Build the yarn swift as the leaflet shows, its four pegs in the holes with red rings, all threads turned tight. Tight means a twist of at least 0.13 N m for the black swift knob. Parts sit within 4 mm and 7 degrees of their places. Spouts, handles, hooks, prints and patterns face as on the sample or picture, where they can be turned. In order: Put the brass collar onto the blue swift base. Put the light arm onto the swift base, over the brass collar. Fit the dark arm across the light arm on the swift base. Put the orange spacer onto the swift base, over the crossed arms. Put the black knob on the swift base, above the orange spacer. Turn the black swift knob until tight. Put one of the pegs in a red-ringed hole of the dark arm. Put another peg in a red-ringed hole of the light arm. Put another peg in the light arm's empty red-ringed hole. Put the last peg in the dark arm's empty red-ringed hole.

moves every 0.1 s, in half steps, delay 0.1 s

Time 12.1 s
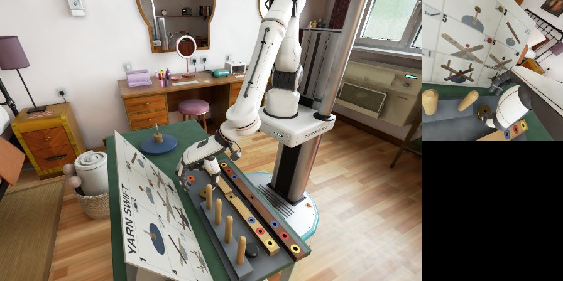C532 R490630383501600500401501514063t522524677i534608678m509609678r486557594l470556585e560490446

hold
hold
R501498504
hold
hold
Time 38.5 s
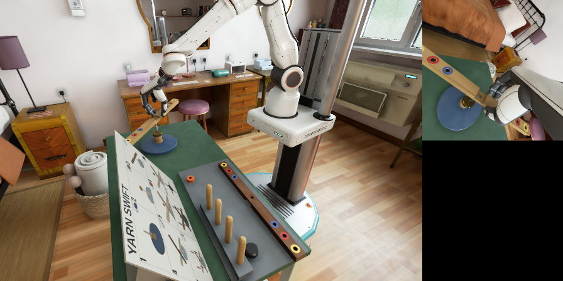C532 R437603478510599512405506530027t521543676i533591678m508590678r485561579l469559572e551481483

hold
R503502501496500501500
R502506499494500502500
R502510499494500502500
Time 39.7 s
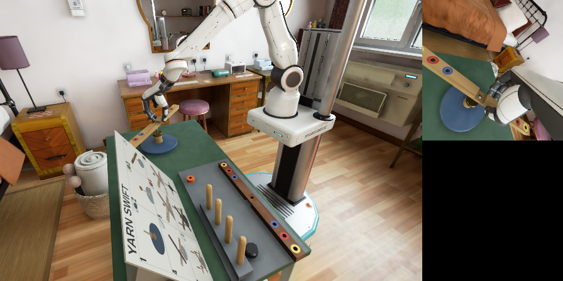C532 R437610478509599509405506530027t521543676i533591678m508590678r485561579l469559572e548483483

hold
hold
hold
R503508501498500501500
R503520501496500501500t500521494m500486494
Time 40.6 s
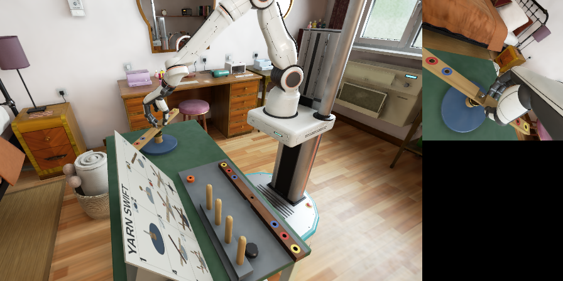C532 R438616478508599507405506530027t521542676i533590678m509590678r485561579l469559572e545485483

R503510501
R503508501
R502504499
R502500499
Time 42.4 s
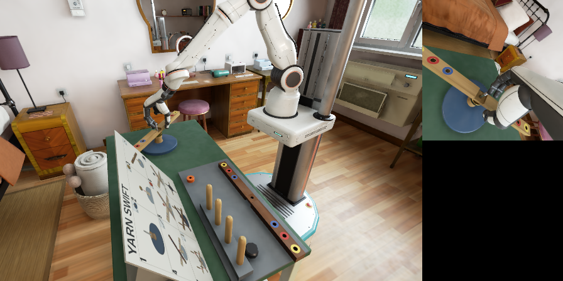C532 R438619478508599506405506530047t521532676i533600678m509600678r486557589l469556581e543485483

R503488501r500500503l501500502
R503470501r500500503
R506448498l501500502
R513432490l500499501
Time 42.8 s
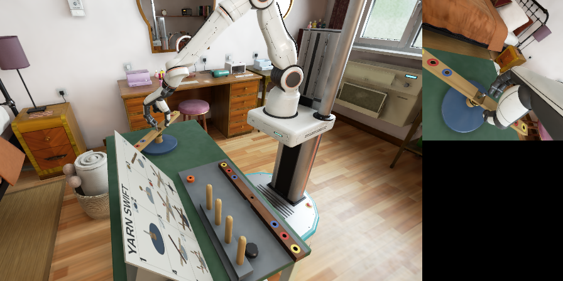C532 R438613478508599506405506530047t521532676i533600678m509600678r486557594l470556584e547483483

R528428474
R549434455500498500500
R566450439500494500500
R574468432500490500500
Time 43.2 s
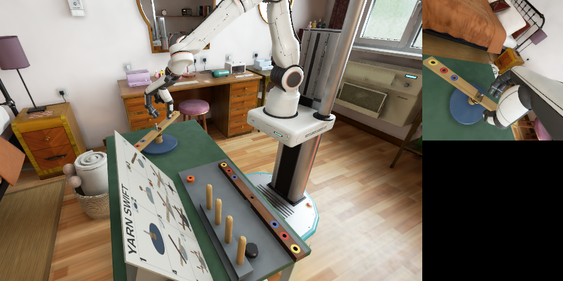C532 R445600470507600507404505529047t521532676i533600678m509600678r486557594l469555584e557479483

R576482426499486498500
R579492423497480499500
R580500425496478500500
R580504425496476500500
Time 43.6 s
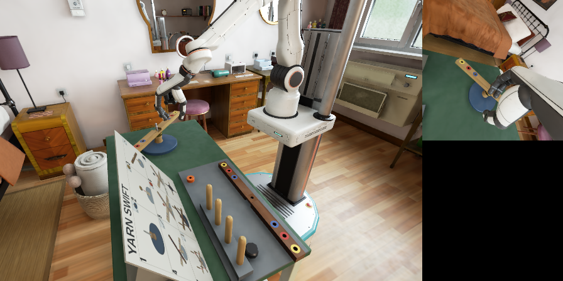C532 R461597454505600507402503517047t521532676i533600678m509600678r486557594l469555584e570475484

R580508425496476500500
R580512425496476500500
R578516426497476499500
R578518426495476498500
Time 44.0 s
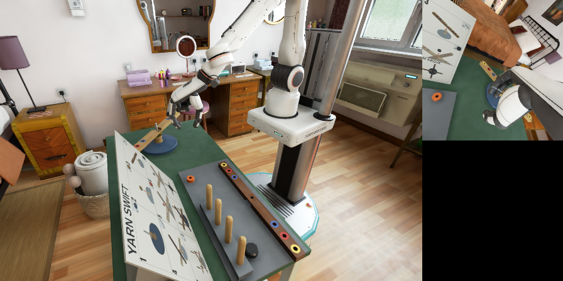C532 R478598438502600506400502500047t521532676i533600678m509600678r486557594l469555584e580473486

R578520426495476498500
R579522428495476498500
R578526426495476498500
R578528426496476500500
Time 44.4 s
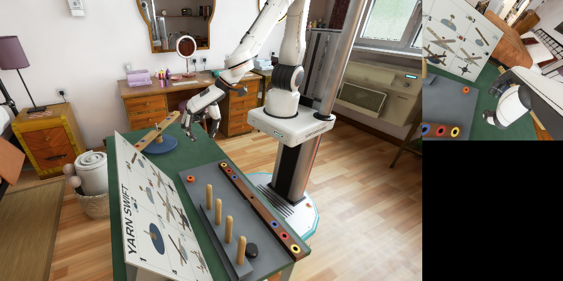C532 R496603420500600504402501480047t521532676i533600678m509600678r486557594l469555584e584473487

R577530428496474500500
R577532428495474498500
R575534429495478498500
R573538430495482498500
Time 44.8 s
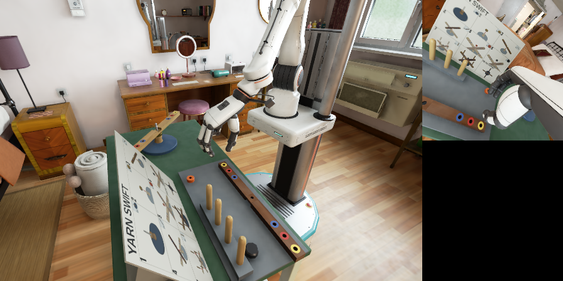C532 R511609406499600502406500465047t521532676i533600678m509600678r486557594l469555584e583473484

R571542431497486497500
R568546434497490497500
R559548444
R548550457
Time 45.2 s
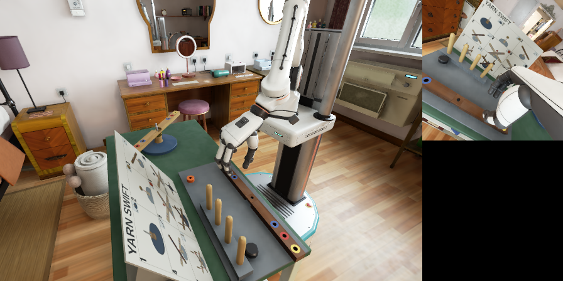C532 R525618391499600501410500457047t521532676i533600678m509600678r486557594l469555584e580475474

R531544470
R517538484
R507522495
R502510499
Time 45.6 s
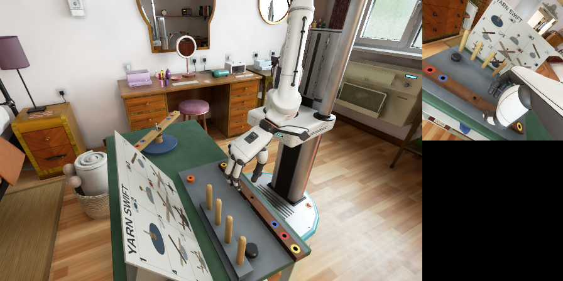C532 R531627386499600501410500457047t521532676i533600678m509600678r486557594l469555584e578478462

hold
hold
hold
hold
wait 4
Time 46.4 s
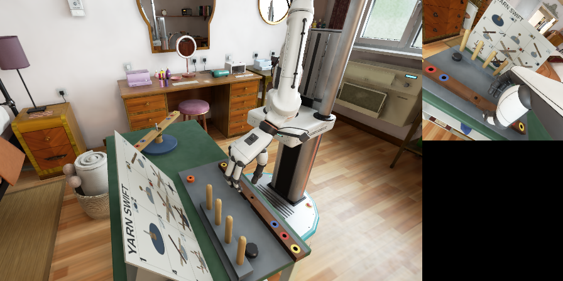C532 R531628385500600500410500457047t521532676i533600678m509600678r486557594l469555584e578479461

R498498505
hold
hold
hold
R500514500
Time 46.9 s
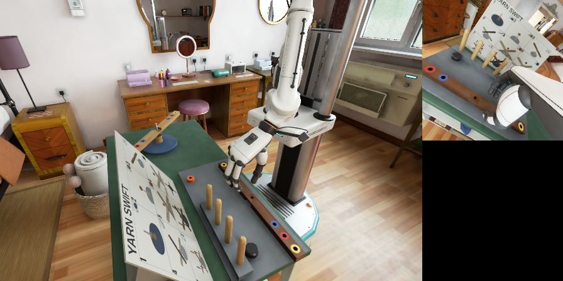C532 R531628386500600500410500457047t521532676i533600678m509600678r486557594l469555584e578479461

R500528500
R501532502499500498500
R501526502
R499522503
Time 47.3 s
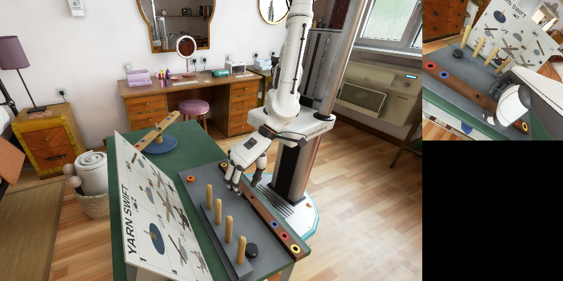C532 R531634386501600500410501457047t521532676i533600678m509600678r486557594l469555584e576481456

R499516503
R501508502
hold
hold
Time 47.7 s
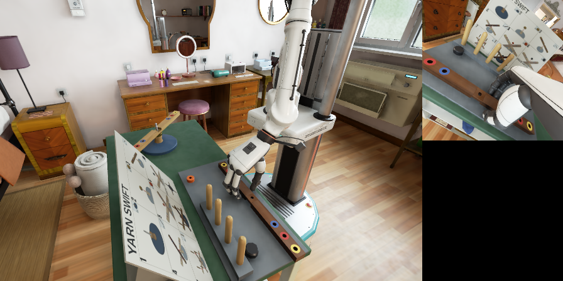C532 R531637386501600500410501457047t521532676i533600678m509600678r486557594l469555584e575482453

hold
Rt500504500i500496500m500495500
hold
Rt500504500i500496500m500495500
Rt500504500i500496500m500495500
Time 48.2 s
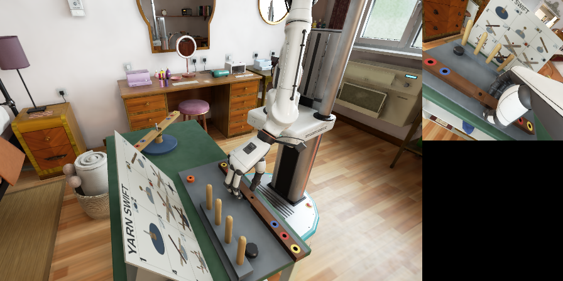C532 R531637385501600500410501457040t522535676i533597678m509596678r486557594l469555584e575482453

Ri500496500m500495500
Rt500503500i500496500m500495500
Rt500504500i500496500m500499500
Ri500496500m500501500
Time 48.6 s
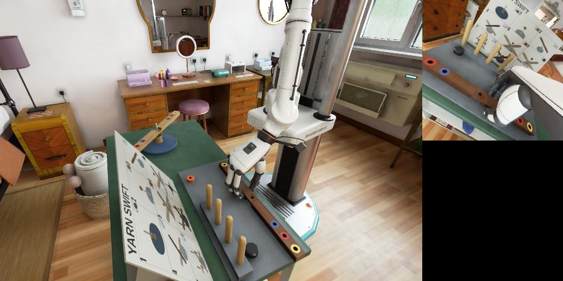C532 R531637385501600500410501457031t522539676i533592678m509591678r486557594l469555584e575482453

Rt500499500i500496500
R499500503t500506499i500498500m500496499r500500499
Rt501519495i499492497m500489496r500500496l501501497
Rt503532490i498487495m499485494l501501496
Rt503534488i498485494m499484493r500500496l501501496
